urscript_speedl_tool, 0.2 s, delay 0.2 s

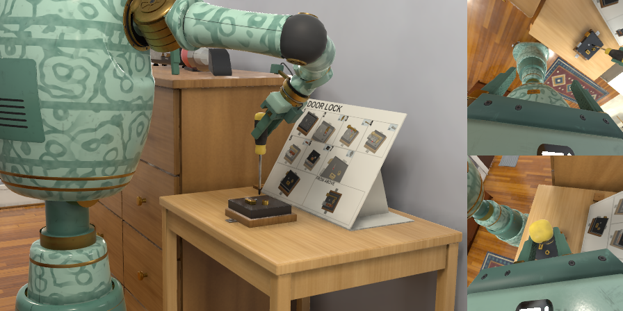R 70 226 1596, -53 74 41, 61 0 79, 33. L -194 94 1746, 8 98 -18, 76 -18 -63, 110. Base. Camera 1237, 0 18 98, 100 -1 0

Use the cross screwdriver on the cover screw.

speedl(in_tool([-0.006, -0.006, 0.020, 0.00, 0.00, 0.00]), a=5) # right
rq_move(255) # right
speedl(in_tool([0.000, 0.000, 0.000, 0.00, 0.00, 0.00]), a=5) # left
rq_move(0) # left
set_base([0.000, 0.000, 0.00])
